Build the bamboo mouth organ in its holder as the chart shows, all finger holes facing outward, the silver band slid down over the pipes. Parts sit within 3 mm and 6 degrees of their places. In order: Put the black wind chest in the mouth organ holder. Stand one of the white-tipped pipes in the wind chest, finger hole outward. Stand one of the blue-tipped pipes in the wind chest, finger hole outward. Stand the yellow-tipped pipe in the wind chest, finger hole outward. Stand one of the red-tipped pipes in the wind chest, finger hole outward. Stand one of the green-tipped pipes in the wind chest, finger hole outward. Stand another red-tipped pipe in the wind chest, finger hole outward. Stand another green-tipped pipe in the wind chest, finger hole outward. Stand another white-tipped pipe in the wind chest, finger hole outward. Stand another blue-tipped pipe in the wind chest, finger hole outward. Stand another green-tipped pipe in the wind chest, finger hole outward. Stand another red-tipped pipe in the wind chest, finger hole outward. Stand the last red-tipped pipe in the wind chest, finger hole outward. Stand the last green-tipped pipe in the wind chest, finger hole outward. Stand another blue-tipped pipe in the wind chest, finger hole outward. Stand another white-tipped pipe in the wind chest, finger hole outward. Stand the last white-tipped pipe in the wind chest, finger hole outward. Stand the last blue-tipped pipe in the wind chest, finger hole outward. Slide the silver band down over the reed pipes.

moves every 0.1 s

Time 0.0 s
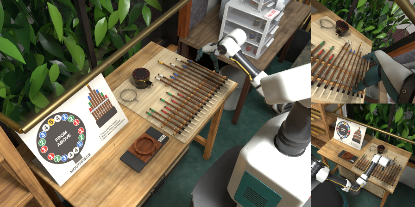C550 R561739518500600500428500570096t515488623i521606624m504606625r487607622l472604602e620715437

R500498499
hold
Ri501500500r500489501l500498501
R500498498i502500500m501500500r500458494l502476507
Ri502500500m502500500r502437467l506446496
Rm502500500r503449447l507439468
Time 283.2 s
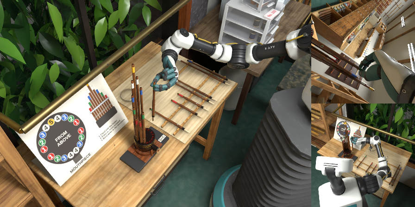C550 R499699443428497430570501428004t515538624i523557625m506558625r490543555l478542551e592715503

R497501493500502500500
R493505488500504500500
R491506485499505500500
R491506486499505500500
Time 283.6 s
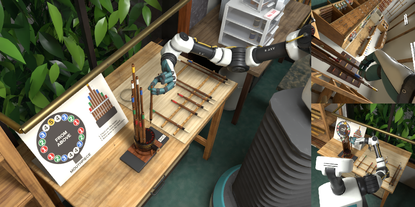C550 R496702440425496434566500425004t515538624i523557625m506558625r490543555l478542551e592718499

R491505488500504500500
R492503492
R495502495
R498501497
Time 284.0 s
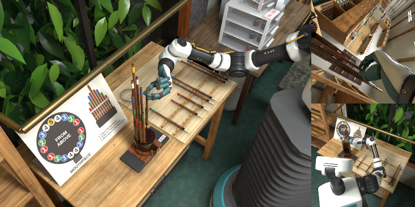C550 R492704436423496436564500423004t515538624i523557625m506558625r490543555l478542551e590719494

hold
R501498499
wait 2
R501499499
R501500499
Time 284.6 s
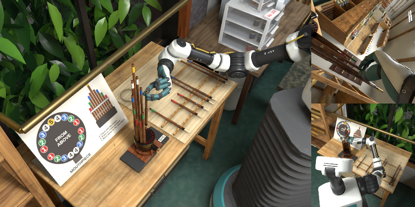C550 R492704436423496436564500423004t515538624i523557625m506558625r490543555l478542551e590719493

R501501499
R501502499
hold
hold
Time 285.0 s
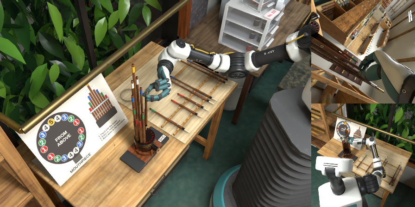C550 R491706436423496436564500423004t515538624i523557625m506558625r490543555l478542551e590719493

hold
R502502499499501500500
R502505499
R502506499
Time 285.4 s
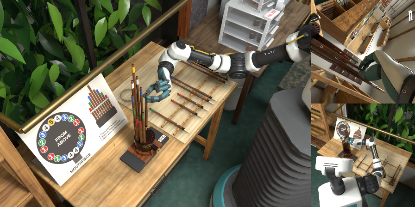C550 R492707436422496437563499422004t515538624i523557625m506558625r490543555l478542551e591720493

R501504499
R500506499
R499507498500500499500
R499507498
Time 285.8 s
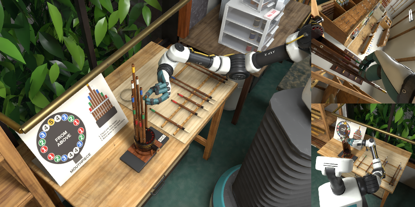C550 R491711436422496437563499422004t515538624i523557625m506558625r490543555l478542551e591721492

R499505498501500499500
R500503499
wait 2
Rt502510496i499495498m500496498
Rt501503499i500498499m500499499
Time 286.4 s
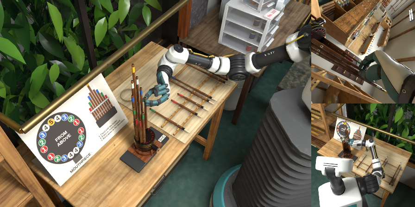C550 R491712436422497437563499422005t515538624i523557625m506558625r490543555l478542551e590721491

Rt500499500i500501500m500501500
Rt500497500i500503500m500503500
Rt500497500i500504500m500504500
Rm500503500
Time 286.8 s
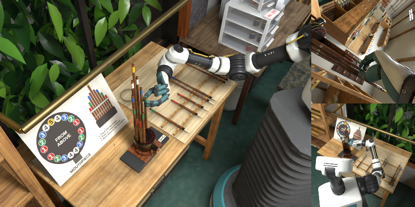C550 R491712436422498437563499422011t515535624i524561625m506561625r490543555l478542551e590721491

Rt500497500i500500501m500500501r500498502l500499502
Ri500499500m500499500r500499504l500499503
Ri500499500m500499500r500498507l501498506
Rl501499504
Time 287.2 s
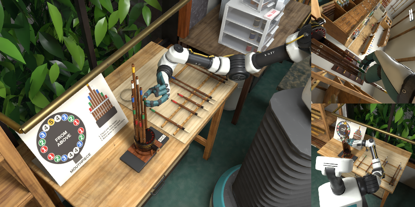C550 R491712436422498437563499422013t515532624i524560625m506561625r490541561l478540555e590721491

Ri500501500r500500504
R503498500r500500502l500500502
R511499507r500500502
R519500515500501499500l500500502
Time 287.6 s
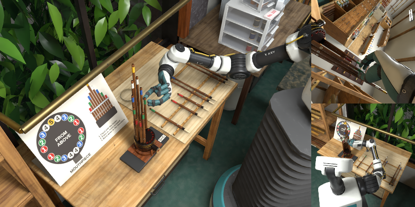C550 R493713438422498437563499422014t515532624i524561625m506561625r490541564l478540558e592721493

R517508521502503493500r500500502
R510515523504505487500r500499501
R503519522505507483500r500499501l501499501
R500519520506509481500
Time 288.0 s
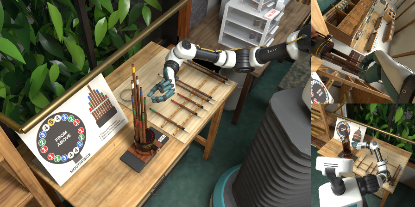C550 R496720448419517444555491417014t515532624i524561625m506561625r490540566l479539559e599721502

R499517518507510479500
R499515517507510479500
R500514517507511480500
R501514517507511480500
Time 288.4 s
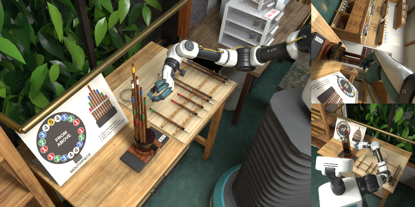C550 R496729456421546460538486409014t515532624i524561625m506561625r490540566l479539559e600720504

R502513515506512480500
R503512514506512480500
R504512514507513481500
R505512514507514481500
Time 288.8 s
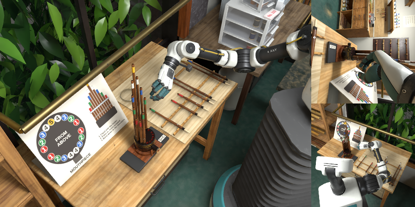C550 R497736464433571479517487402014t515532624i524561625m506561625r490540566l479539559e600721503

R507511513506514481500
R509510513506514481500
R510510512506514482500
R511510512507515483500
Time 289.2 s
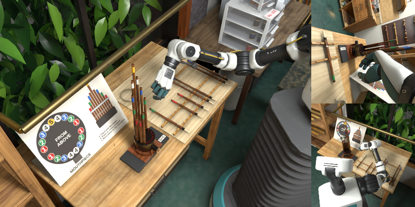C550 R500741469449586495497493400014t515532624i524561625m506561625r490540566l479539559e598722500

R512510512507516483500
R513510511507516483500
R514511511506516483500
R515511511506516484500
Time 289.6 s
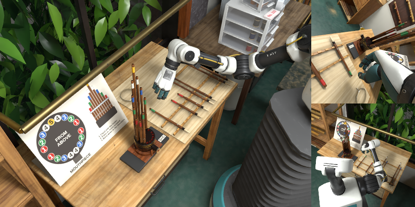C550 R506747475473596513473506404014t515532624i524561625m506561625r490540566l479539559e597724495

R515511511507516484500
R516512511507516484500
R517514512507517484500
R518517513507517484500
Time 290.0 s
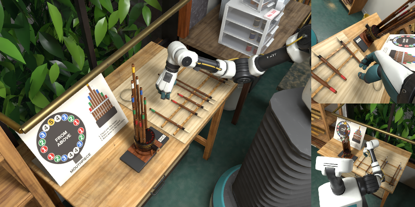C550 R514753481501597525454523414014t515532624i524561625m506561625r490540566l479539559e596725491

R518520515507516486500
R517523516506514488500
R512522511504509493500
R506518506502503497500
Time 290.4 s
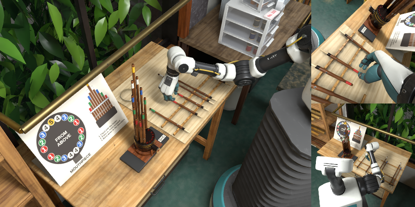C550 R521764488523592531443539427014t515532624i524561625m506561625r490540566l479539559e598727489

R503512502
R502506501500500500500
hold
hold
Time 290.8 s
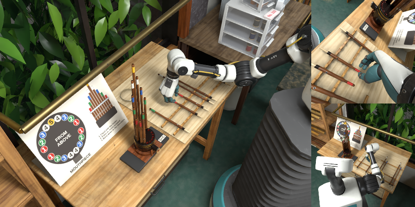C550 R521767489524592531444539427014t515532624i524561625m506561625r490540566l479539559e599728489

hold
R501505500
R502512502501500500500
R503516502
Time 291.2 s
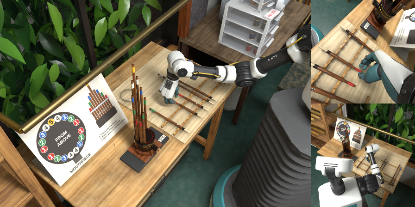C550 R522770489524592531444540427014t515532624i524561625m506561625r490540566l479539559e599728489

R502515502
R503514501
R503511501
R503506501
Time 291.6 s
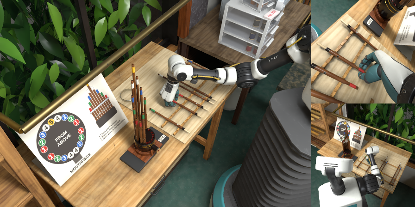C550 R522776490524592531444540427014t515532624i524561625m506561625r490540566l479539559e600729488

R501502500
hold
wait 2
Rt500505500i500496500m500495500
hold
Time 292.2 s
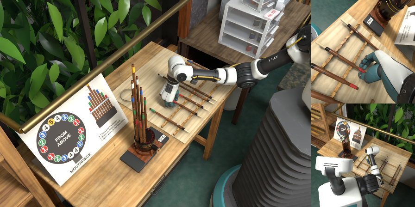C550 R522777490524592531444539427012t515533625i524560625m506560625r490540566l479539559e600729488

Rt500505500i500496500m500495500
Rt500501500i500495500m500499500
hold
Rt501505499i500499500m500498499
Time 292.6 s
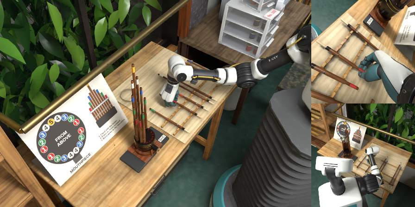C550 R522777490524592531444539427007t515535625i524556626m506557626r490540566l479539559e600729488

Rt501511497i499498499m500495498r500500498l500500499
Rt502516495i498496498m500493497r500500497l500500497
Ri498494497l501500497
Rt501515495i499493497m499492497r500500497
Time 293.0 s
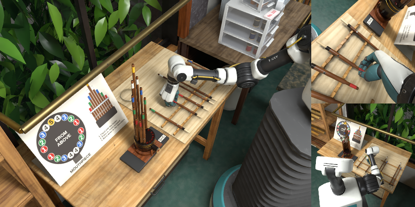C550 R522777490524592531444539427005t515537625i523557626m507556625r490540564l479539557e600729488

Rr500500497l501501498
Rl500500498
Rr500500497l500500498
Rl500500498
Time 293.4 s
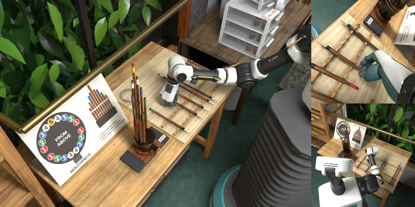C550 R522777490524592531444540427004t515537625i524556625m506556626r490540560l479539555e600729488

Rr500501497l500501498
R501491500
R501480500
R500471498500499502500r499501498l500501499
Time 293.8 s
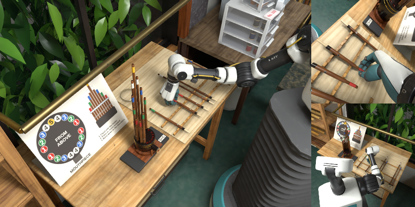C550 R522774490524592531444539427004t515537625i524556625m506556626r490541558l479540553e600729489

R498467494499497503500
R495468490498494507500
R490470487496490511500r500502499l500501499
R488474485496487515500
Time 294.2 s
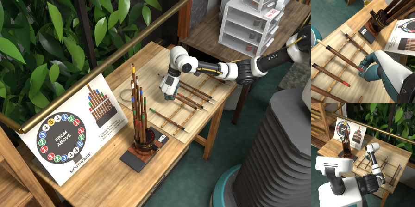C550 R519761487512595530447532421004t515537625i524556625m506556626r490542556l478541551e600728492

R487477485496485517500
R488480485495485517500
R489482485495485517500
R490483485496485518500
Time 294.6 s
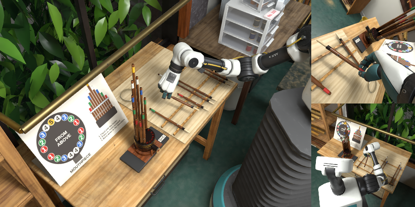C550 R513753480482596523460514410004t515537625i524556625m506556626r490543556l478542551e603727496

R490483485496485518500
R491482485496486518500
R492482485496486518500
R494483484496486518500
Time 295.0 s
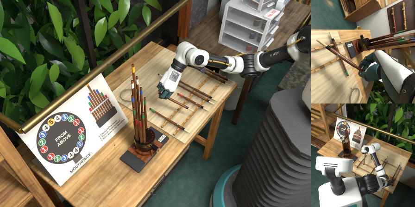C550 R507746474454588512478501402004t515537625i524556625m506556626r490543556l478542551e607726501

R494482483496486519500
R495482483497487519500
R496482483497488519500
R498482483497488520500
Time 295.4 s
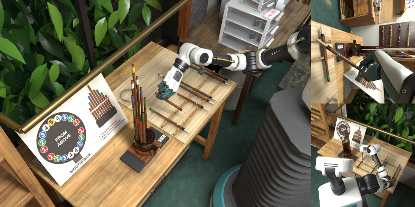C550 R504738466431572496498493400004t515537625i524556625m506556626r490543556l478542551e610726505

R499481482496488520500
R500481481496488520500
R501480481497489521500
R503479480497490521500
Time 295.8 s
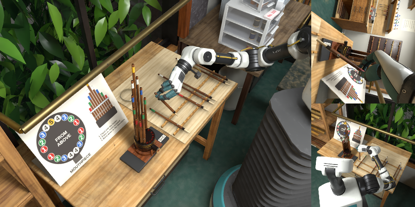C550 R503730458415548480517491402004t515537625i524556625m506556626r490543556l478542551e613725508

R504478479497490521500
R505477478497491521500
R505476477497492522500
R505475475497492521500
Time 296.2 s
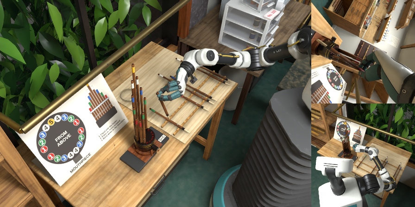C550 R504719449407519467532494406004t515537625i524556625m506556626r490543556l478542551e615725509

R503475474498493520500
R500480478499495516500
R496491484499497509500
R495499491500498504500
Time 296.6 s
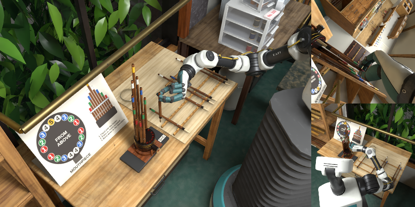C550 R504711440408497460540500408004t515537625i524556625m506556626r490543556l478542551e613728503

R497500495500499502500
R499499497
hold
hold
